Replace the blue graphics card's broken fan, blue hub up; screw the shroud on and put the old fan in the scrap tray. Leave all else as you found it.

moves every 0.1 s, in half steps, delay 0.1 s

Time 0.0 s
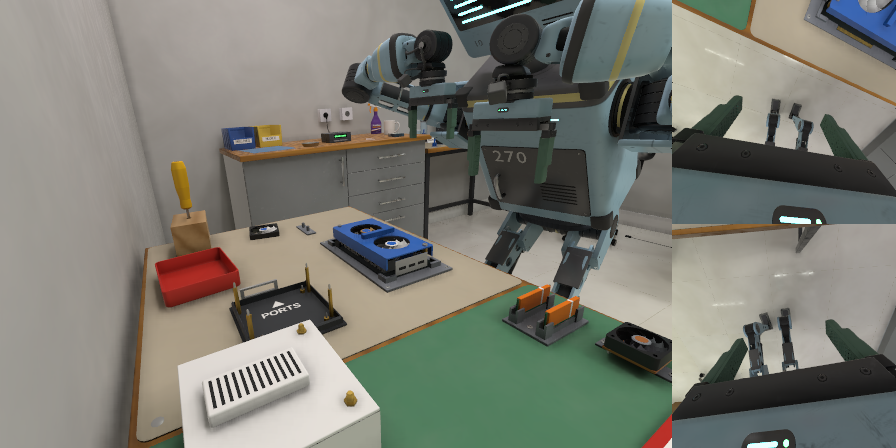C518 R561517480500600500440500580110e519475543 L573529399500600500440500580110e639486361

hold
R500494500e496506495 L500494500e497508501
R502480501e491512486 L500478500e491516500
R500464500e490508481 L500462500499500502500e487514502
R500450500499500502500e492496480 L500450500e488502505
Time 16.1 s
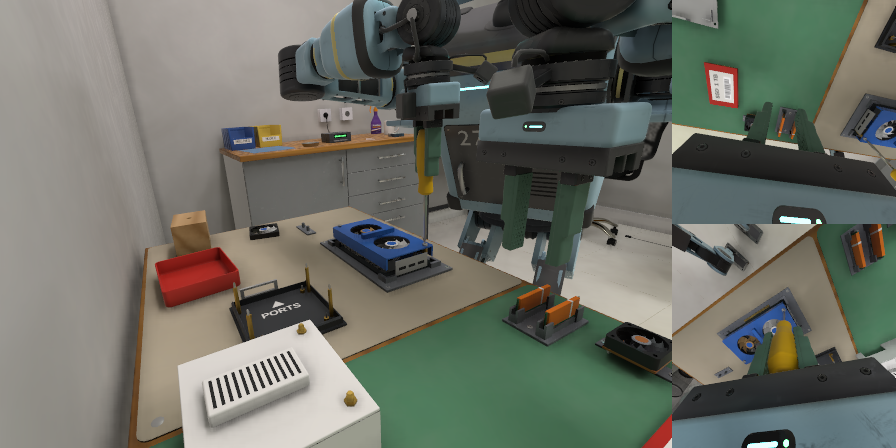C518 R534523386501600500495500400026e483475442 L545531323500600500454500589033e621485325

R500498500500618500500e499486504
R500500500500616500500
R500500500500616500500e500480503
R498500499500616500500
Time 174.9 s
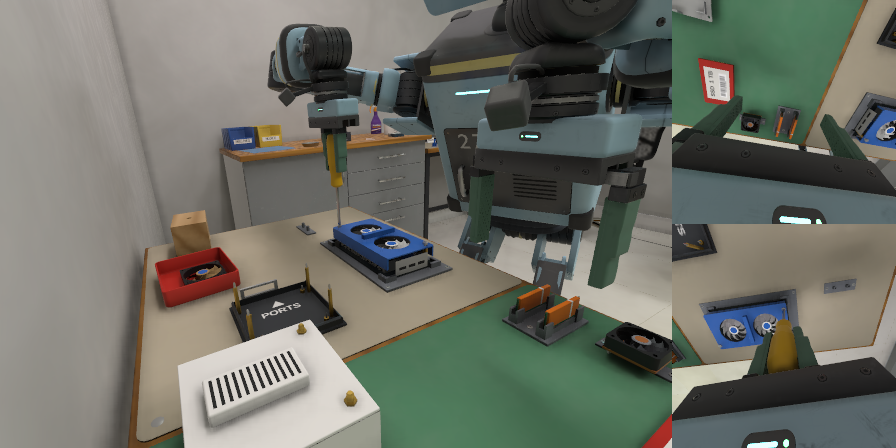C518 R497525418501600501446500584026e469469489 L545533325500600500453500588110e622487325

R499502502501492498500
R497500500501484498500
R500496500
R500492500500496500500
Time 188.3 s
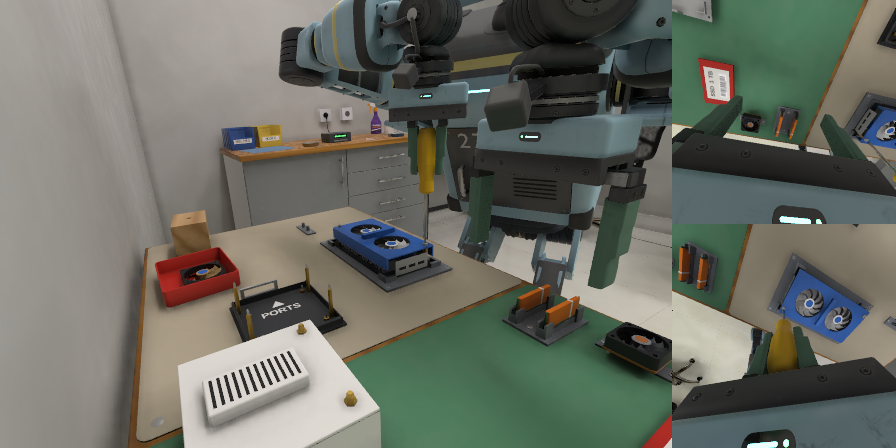C518 R534522386500600502401500517026e484469443 L545532325500600500453500588110e622487325

R499502502500382500500
R500498500500384500500
R500496500500384500500e498514496
R500500500500384500500
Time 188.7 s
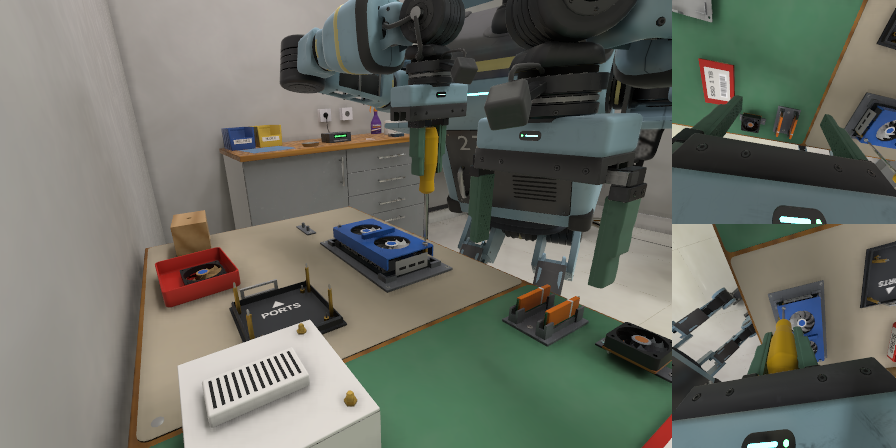C518 R534523386499600502423500436026e484472442 L545533325500600500453500588110e622487325

R500500500500382500500e497510498
R500504500500384500500
R501498498500382500500e496510502
R500498500500382500500
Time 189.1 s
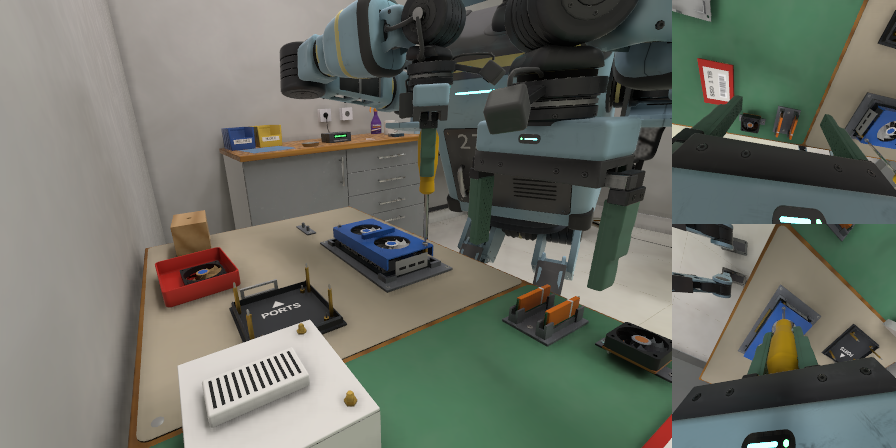C518 R534523386498600500499500400026e483475441 L545533325500600500453500588110e622488325

R500500500500384500500e495512503
R500500500500384500500
R500500500500386500500e495512503
R500498500500406500500
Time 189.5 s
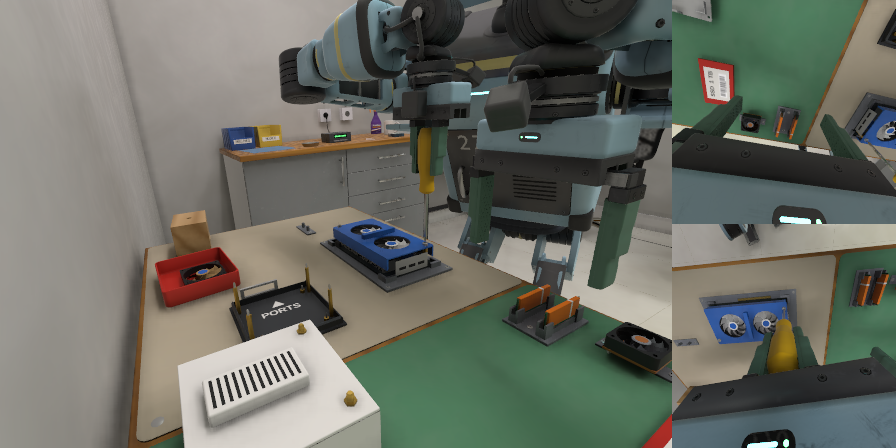C518 R534523386498600499574500433026e483478441 L545533325500600500453500588110e622488324

R500500500500432500500
R501506498500462500500
R500514500500490500500
R500512500500524500500
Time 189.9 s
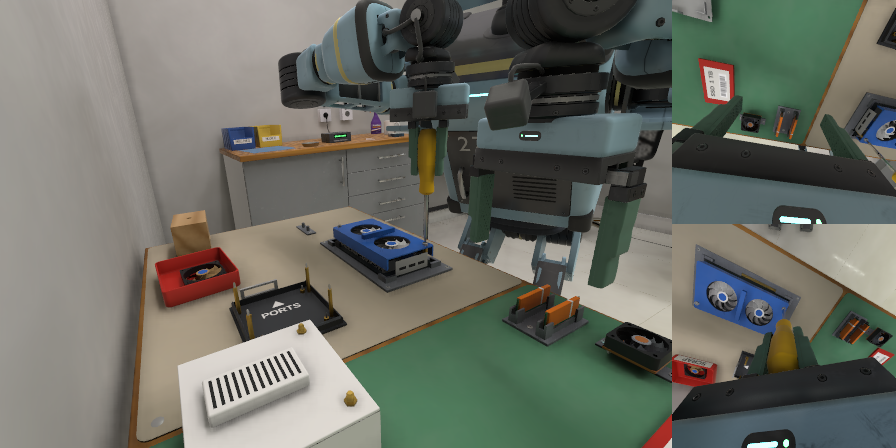C518 R534524386499600498591500459026e483480441 L545533325500600500453500588110e622488324

R500504500500552500500e502490501
R500504500500582500500
R500504500501606498500
R500504500500616500500e500492500
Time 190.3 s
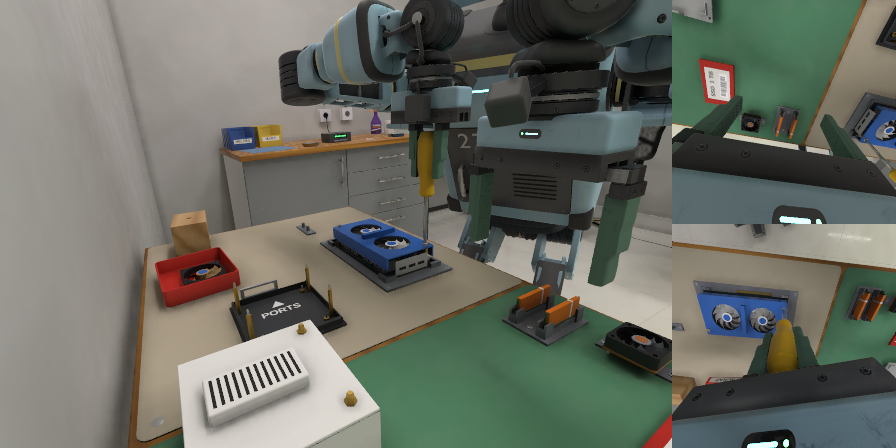C518 R534524386498600499565500424026e483478441 L545533325500600500453500588110e622487325

R500504500500618500500
R500504500500618500500
R500504500500618500500e500488503
R500504500500618500500
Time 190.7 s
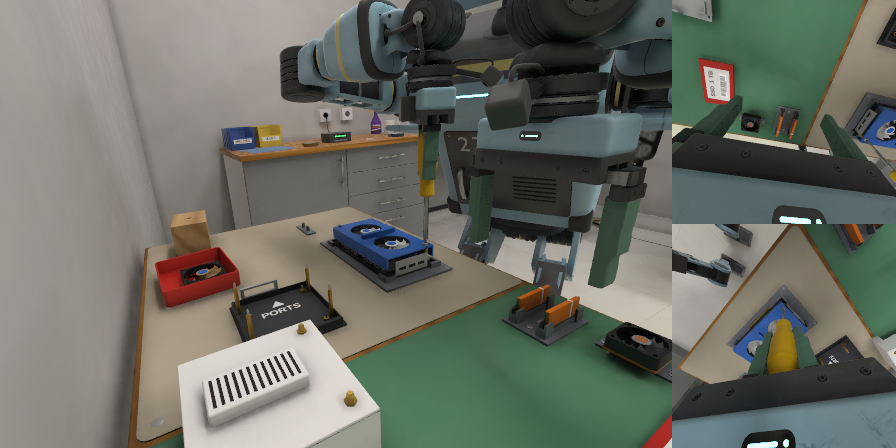C518 R534524386498600500485500401026e483476441 L545533325500600500453500588110e622488324

R500504500500620500500
R500504500500618500500e499488502
R500504500500618500500
R500504500500616500500e502482504
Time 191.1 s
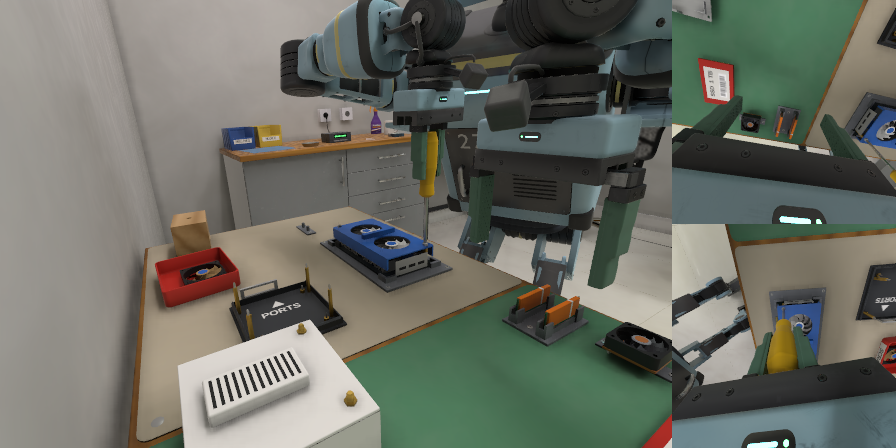C518 R534524386499600502409500458026e484473442 L545532325500600500453500588110e622487325

R500504500500618500500
R500504500500620500500
R500504500500620500500
R500504500500618500500e501484506
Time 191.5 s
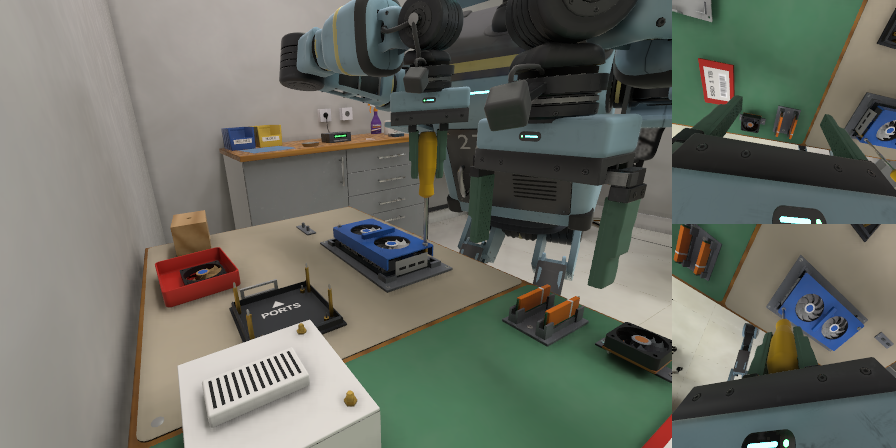C518 R534524386501600502409500542026e484470443 L545533325500600500453500588110e622488325

R500504500500618500500
R500504500500618500500
R500504500500618500500e503478505
R500504500500618500500
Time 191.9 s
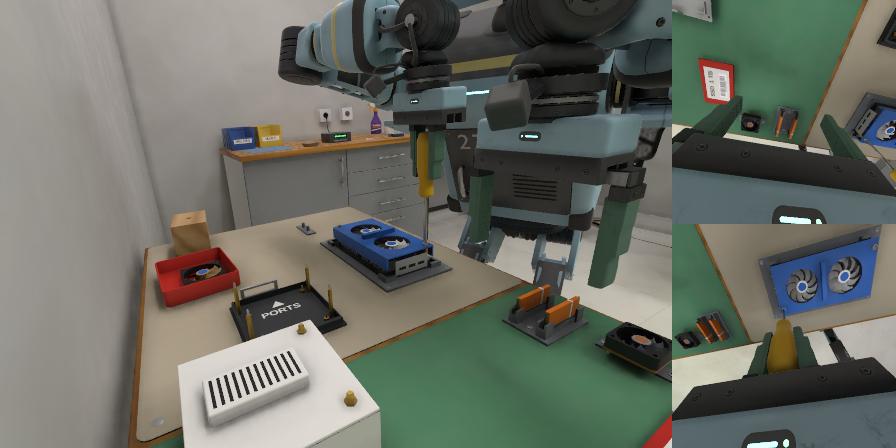C518 R534524386502600501474500597026e484466444 L545533325500600500453500588110e622488325

R500504500500612500500
R500504500502594501500
R500504500502570501500e504486501
R500504500500538500500
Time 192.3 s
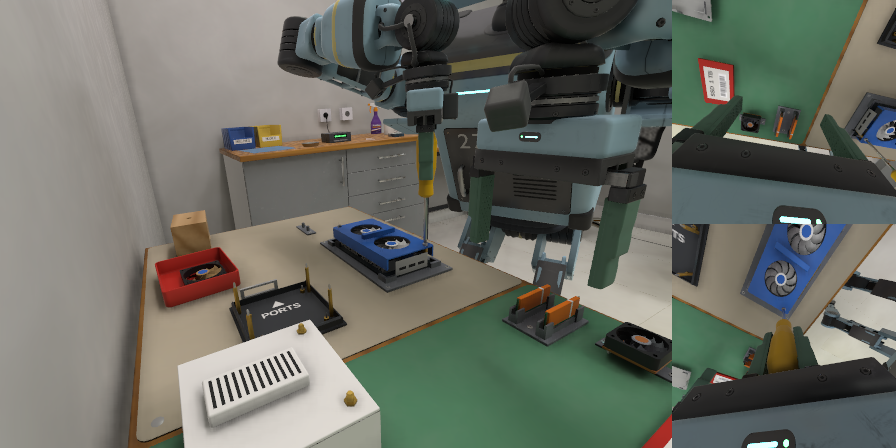C518 R534524386502600499537500593026e484463445 L545533325500600500453500588110e622487325

hold
R500504500500502500500
hold
hold
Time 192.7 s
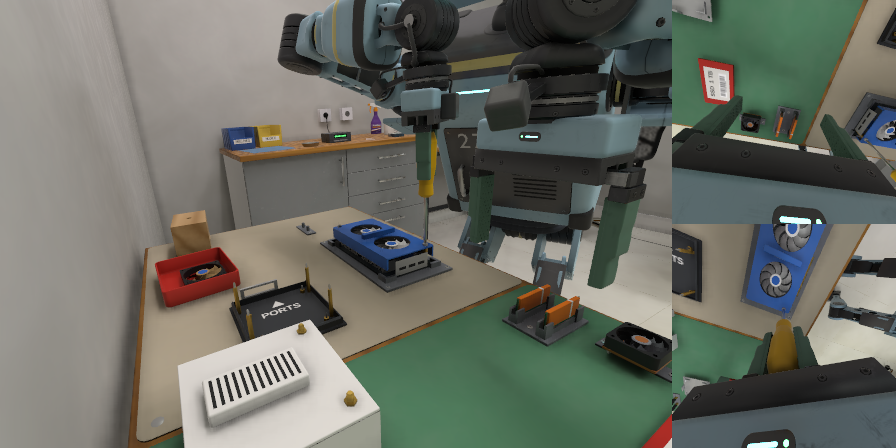C518 R534524386502600499547500588026e485462445 L545533325500600500453500588110e622487325

R500496500500492500500
R500490500500482500500
R500490500500464500500
R500494500500444500500e500506497
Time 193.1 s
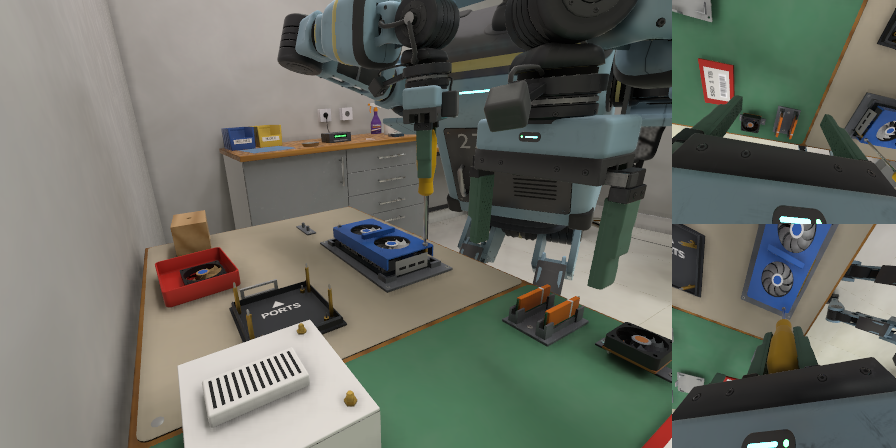C518 R534523386502600499535500594026e484462445 L545533325500600500453500588110e622487325

R500498500500418500500
R500498500500396500500e499514494
R500500500500386500500
R500500500500384500500
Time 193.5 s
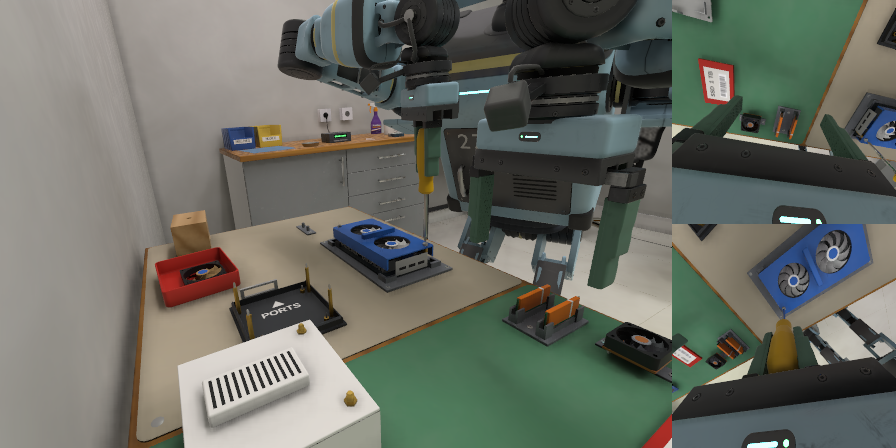C518 R534523386502600500476500597026e484464445 L545533325500600500453500588110e622487325

R500500500500382500500e499520492
R500500500500384500500
R500498500500384500500e501516493
R500502500500382500500
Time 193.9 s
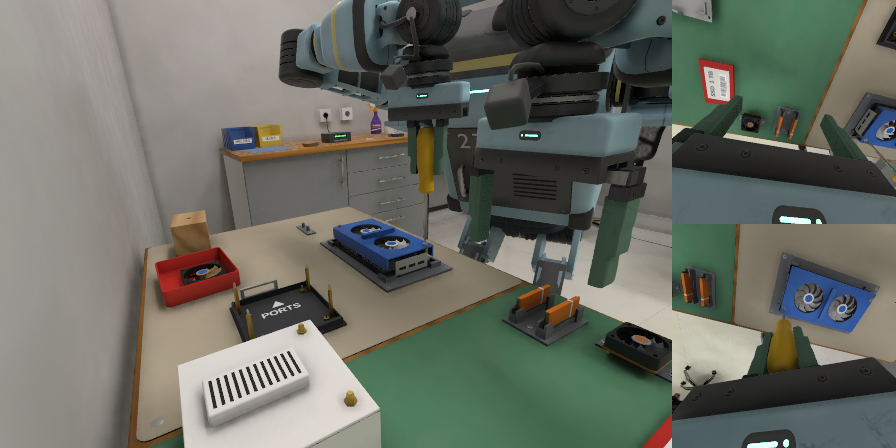C518 R534523386501600502411500546026e484469443 L545533325500600500453500588110e622487325

R500500500500382500500e502510494
R500500500500384500500
R500498500500384500500
R500498500500382500500e498512496
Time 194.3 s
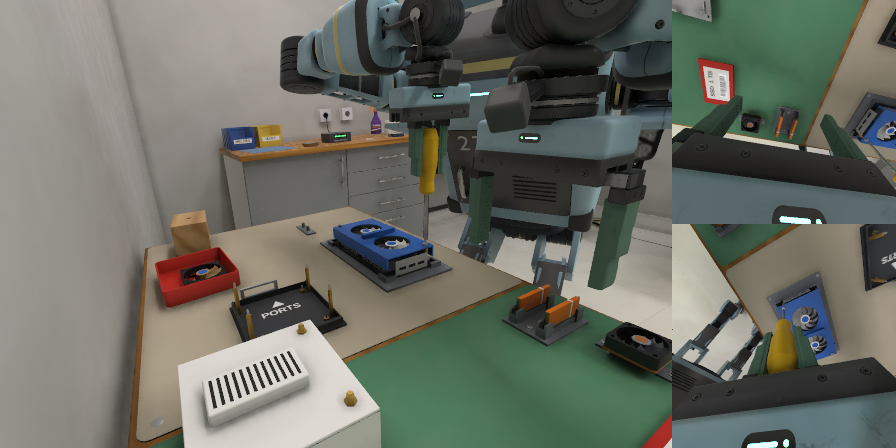C518 R534523386499600502412500453026e484473441 L545533325500600500453500588110e622488324

R500500500500382500500
R500500500500384500500
R500504500500384500500e497512500
R498500499498382499500
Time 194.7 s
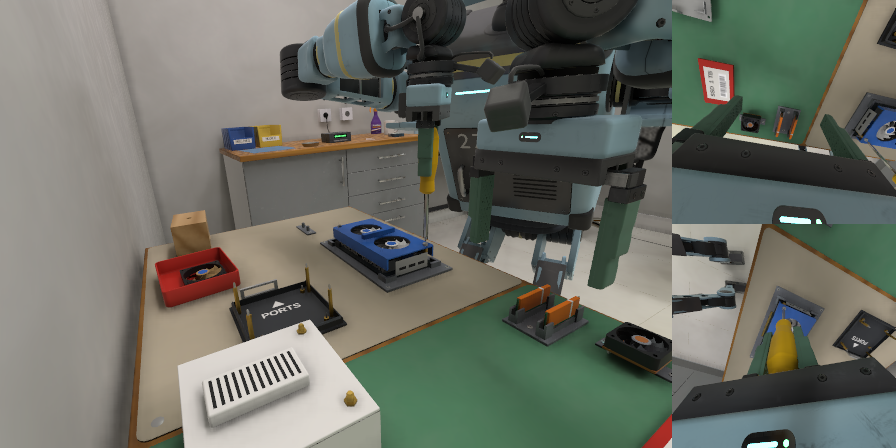C518 R534523386498600501479500402026e484476441 L545533325500600500453500588110e622488325

R500498500500384500500
R500498500500384500500e496512502
R501500498500384500500
R500500500500388500500e499506502
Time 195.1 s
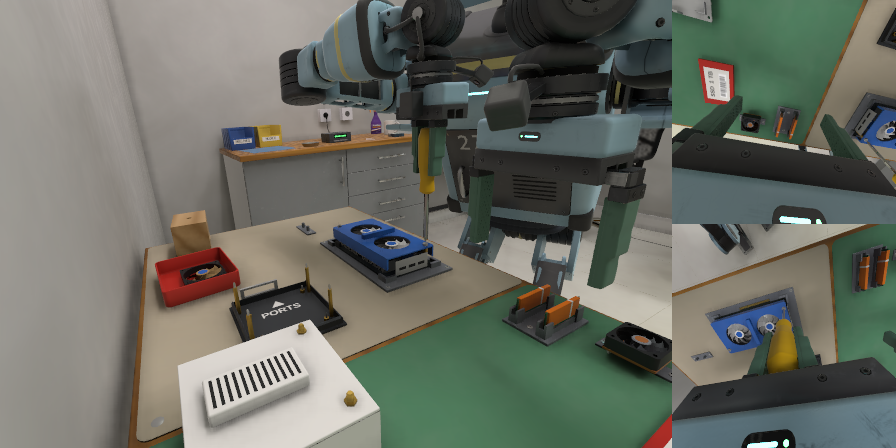C518 R534523386498600499551500414026e483478441 L545533325500600500453500588110e622488325

R500500500500406500500
R500502500498430499500
R500510500500462500500
R500510500500490500500
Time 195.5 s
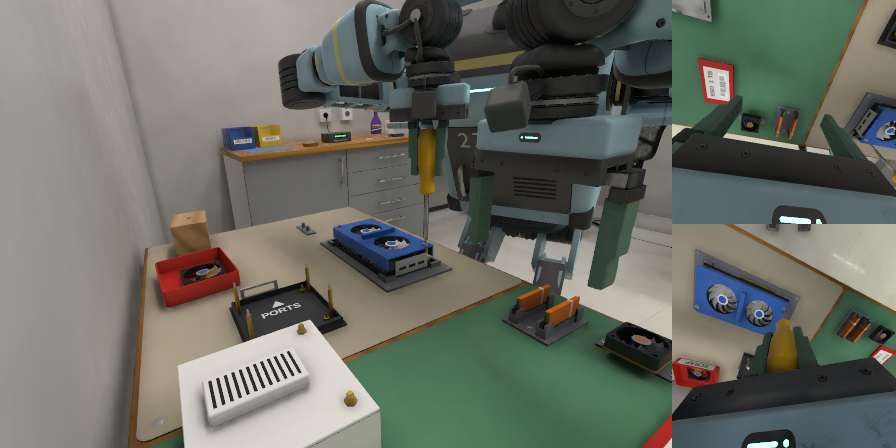C518 R534523386499600498591500459026e483480441 L545533325500600500453500588110e622487325

R500510500500522500500
R500504500500552500500
R500504500500584500500e500494500
R500504500500606500500
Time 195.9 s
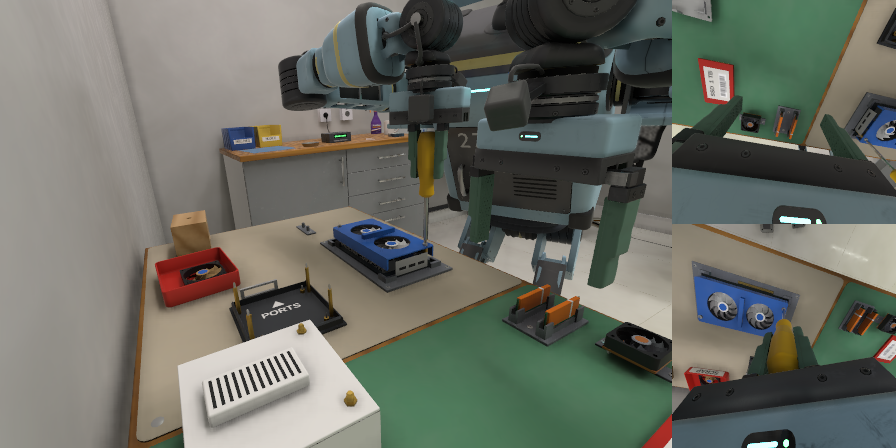C518 R534524386498600498573500432026e483480441 L545533325500600500453500588110e622487325

R500504500500616500500e504486498
R500504500500618500500
R500504500500620500500
R500504500500620500500e499492502
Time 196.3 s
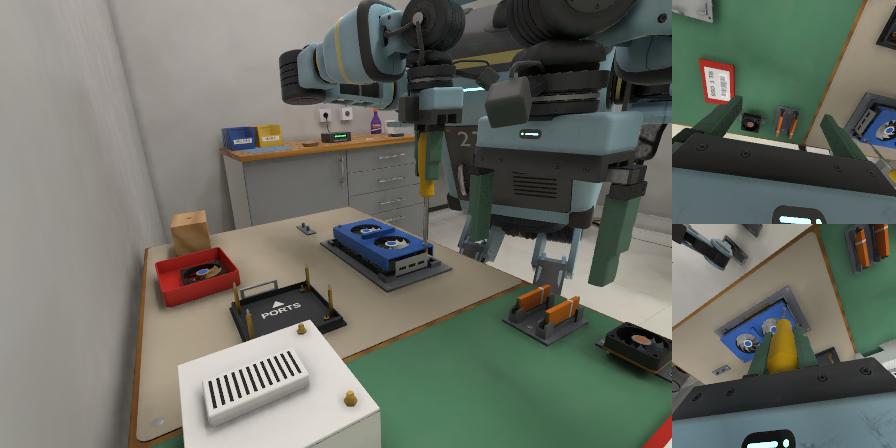C518 R534524386498600500497500400026e483478441 L545533325500600500453500588110e622487325

R500504500500620500500
R500504500500620500500
R500504500500616500500e500486503
R500504500500618500500
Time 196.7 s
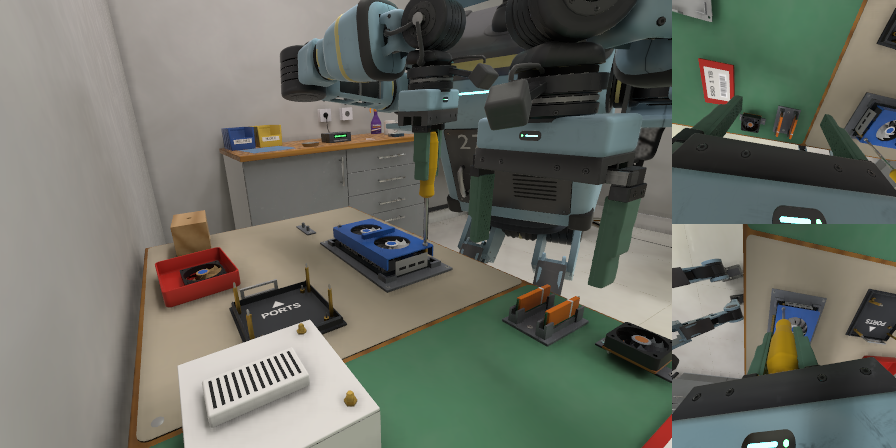C518 R534524386499600502422500438026e484475441 L545532325500600500453500588110e622487325

R500504500500618500500
R500504500500618500500e498490503
R500504500500618500500
R500504500500620500500e499482507
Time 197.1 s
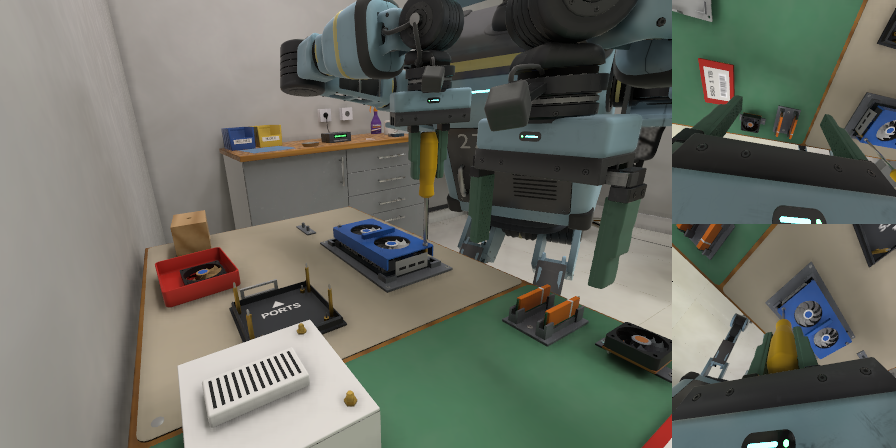C518 R534524386500600502402500519026e483473442 L545532325500600500453500588110e622487325

R500504500500620500500
R500504500500620500500
R500504500499618502500
R500504500500618500500e502478507
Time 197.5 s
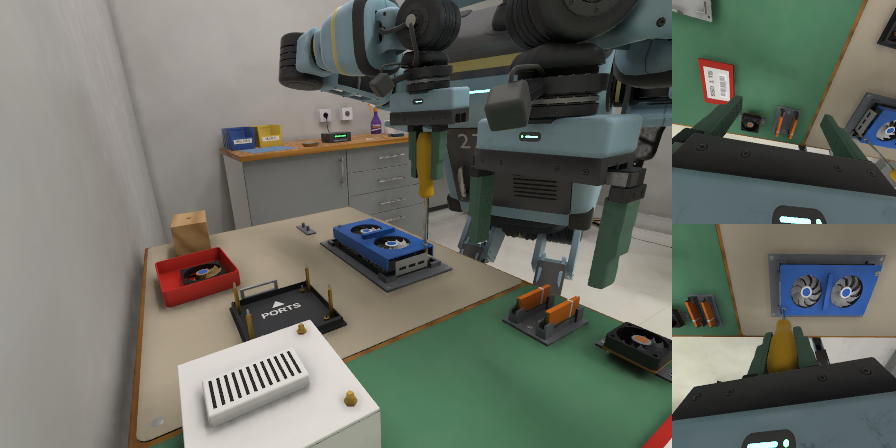C518 R534524386502600501452500588026e483470443 L545533325500600500453500588110e622487325

R500504500500618500500
R500504500500614500500
R500504500500594500500
R500504500500570500500
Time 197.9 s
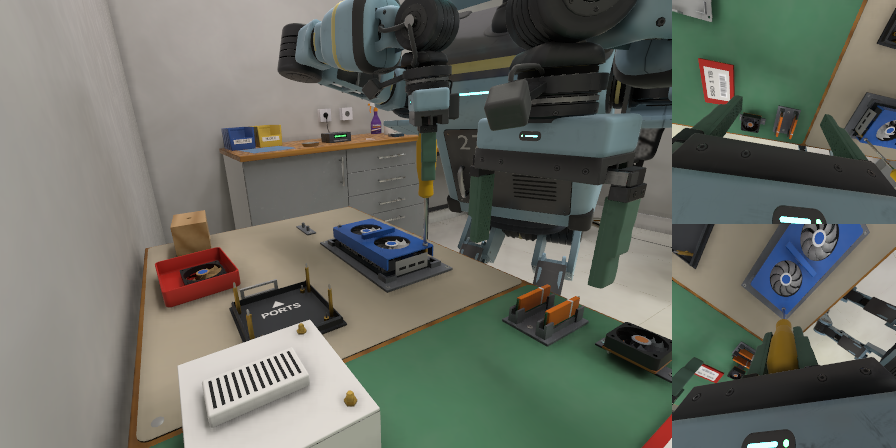C518 R534524386502600499529500596026e484465445 L545533325500600500453500588110e622488325

R500504500500538500500
R500504500500514500500
hold
hold
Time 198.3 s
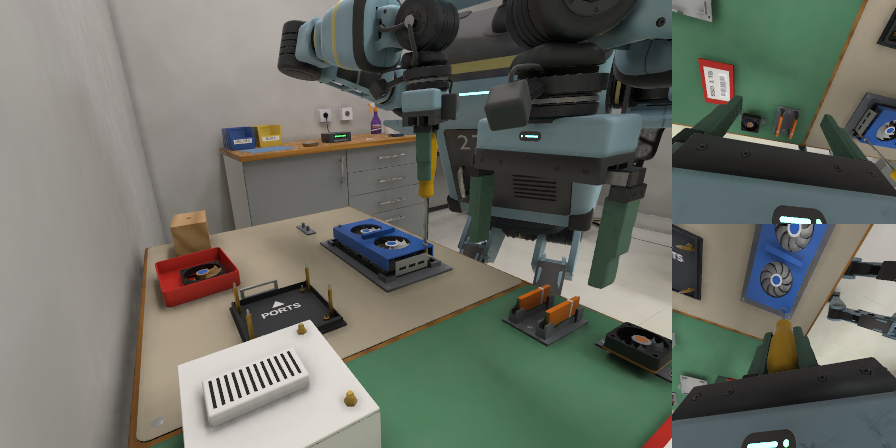C518 R534524386502600499545500589026e484465445 L545533325500600500453500588110e622488325

R500496500500494500500
R500490500500484500500
R500490500500466500500
R500496500500446500500e501504496
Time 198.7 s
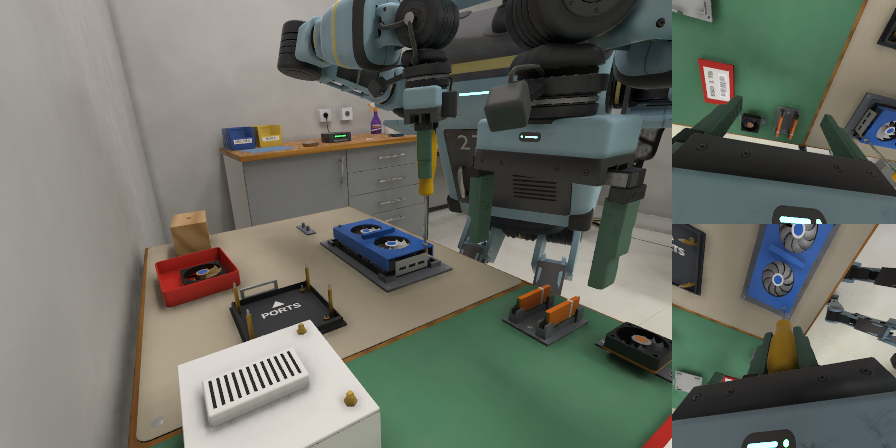C518 R534523386502600499533500594026e484465445 L545533325500600500453500588110e622488325

R500500500502418501500
R500498500500394500500
R500500500500384500500e499516494
R498498499500384500500
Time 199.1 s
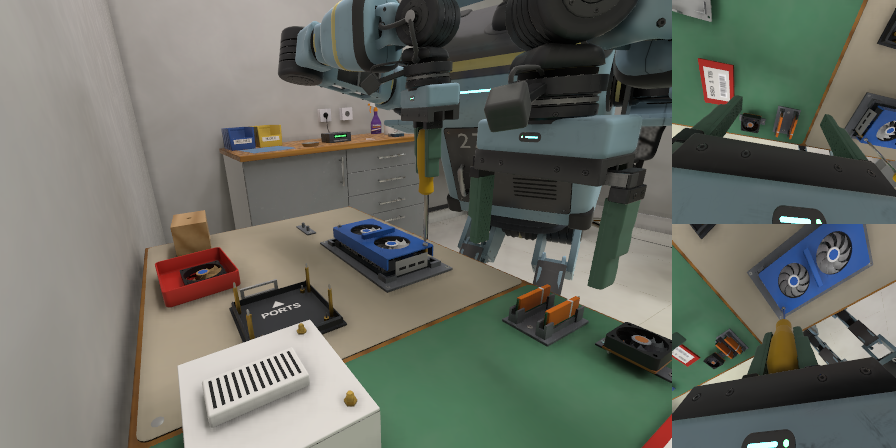C518 R534523386502600501464500593026e483468444 L545533325500600500453500588110e622488325

R500500500500384500500
R500500500500384500500e501516493
R500500500500382500500
R500500500500382500500
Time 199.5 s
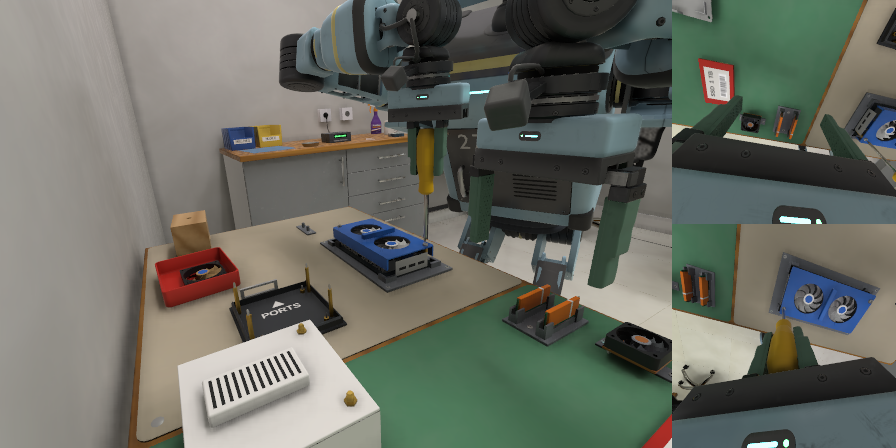C518 R534523386501600502406500534026e483472442 L545533325500600500453500588110e622487325

R500500500500384500500e501510496
R500500500500384500500
R500500500500384500500
R500500500500384500500e501512496
